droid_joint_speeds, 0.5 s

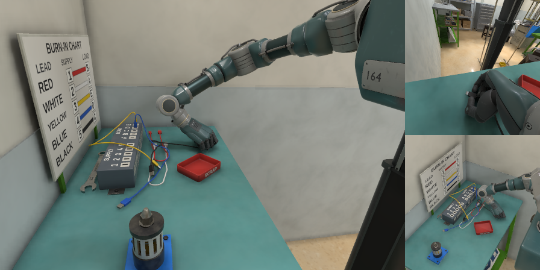R joints 57 60 -85 74 94 -105 -120, 352 -416 816, -27 -37 -89, -81 59 0, 4, tips 18 32 106, 18 60 107, 7 43 74, -10 40 66, -21 39 60. Torso joints 737. Base. Camera 516 367 1194, -17 -91 -39, -98 17 4

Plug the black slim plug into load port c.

[0.00, 0.00, 0.00, 0.00, 0.00, 0.00, 0.00, 1.00, 0.001, 0.012, -0.006, 0.002, -0.010, -0.006, 0.000, 0.000, -0.006, 0.000, 0.000, -0.006, 0.001, -0.001, -0.005, 0.000, 0.000, 0.000, 0.000]
